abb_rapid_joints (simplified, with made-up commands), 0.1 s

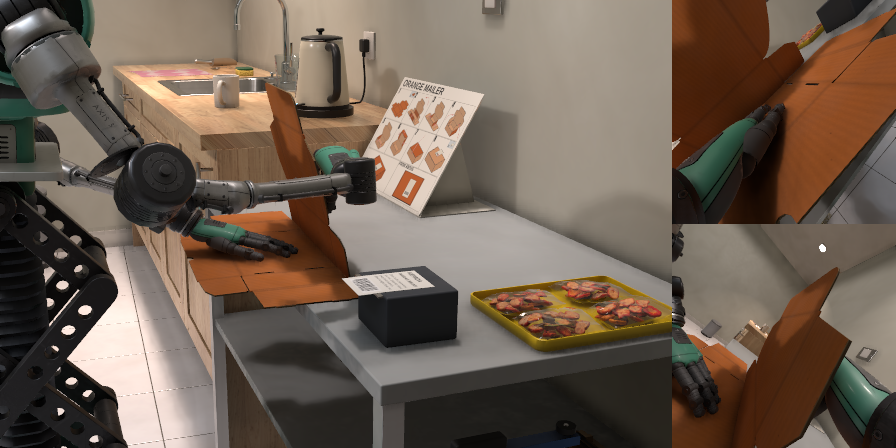R joints 32 26 -25 71 116 -71 -93, 514 -66 905, 13 71 -69, 1 69 72, 60, tips 15 9 124, 21 84 125, 4 84 125, -12 85 122, -27 87 109. L joints -3 24 -46 106 -26 -38 47, 377 15 722, 29 -10 -95, -88 35 -30, 34, tips 56 -104 74, 27 -147 92, 4 -158 96, -18 -148 93, -40 -123 86. Torso joints 299. Base. Camera 35 -1487 1249, 32 91 -26, 94 -33 0
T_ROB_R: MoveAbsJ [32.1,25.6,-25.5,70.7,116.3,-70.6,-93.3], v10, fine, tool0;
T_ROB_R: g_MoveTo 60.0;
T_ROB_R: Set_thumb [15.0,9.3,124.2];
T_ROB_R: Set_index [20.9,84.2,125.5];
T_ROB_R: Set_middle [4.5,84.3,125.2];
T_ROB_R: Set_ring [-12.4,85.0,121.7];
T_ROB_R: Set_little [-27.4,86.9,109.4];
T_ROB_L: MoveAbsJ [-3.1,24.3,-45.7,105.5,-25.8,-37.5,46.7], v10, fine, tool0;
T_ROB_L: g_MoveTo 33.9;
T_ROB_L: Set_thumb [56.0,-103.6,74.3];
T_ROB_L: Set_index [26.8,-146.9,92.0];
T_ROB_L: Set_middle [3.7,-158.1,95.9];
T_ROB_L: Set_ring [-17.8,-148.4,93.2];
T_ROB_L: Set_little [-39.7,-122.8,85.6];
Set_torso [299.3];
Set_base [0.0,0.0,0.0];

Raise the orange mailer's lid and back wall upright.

T_ROB_R: MoveAbsJ [26.8,27.1,-25.9,77.2,114.9,-69.3,-94.6], v300, fine, tool0;
T_ROB_R: g_MoveTo 60.5;
T_ROB_R: Set_thumb [15.6,9.2,124.3];
T_ROB_R: Set_index [20.9,83.9,125.5];
T_ROB_R: Set_middle [4.4,84.1,125.2];
T_ROB_R: Set_ring [-12.4,85.1,121.7];
T_ROB_R: Set_little [-27.1,86.6,109.5];
T_ROB_L: MoveAbsJ [-1.3,24.8,-47.0,104.5,-20.9,-40.1,44.7], v150, fine, tool0;
T_ROB_L: g_MoveTo 18.9;
T_ROB_L: Set_thumb [55.4,-103.6,74.2];
T_ROB_L: Set_index [28.8,-139.8,100.5];
T_ROB_L: Set_middle [6.8,-146.7,109.3];
T_ROB_L: Set_ring [-17.8,-140.8,102.7];
T_ROB_L: Set_little [-40.6,-123.4,82.4];
Set_torso [298.4];
Set_base [0.1,0.0,0.0];
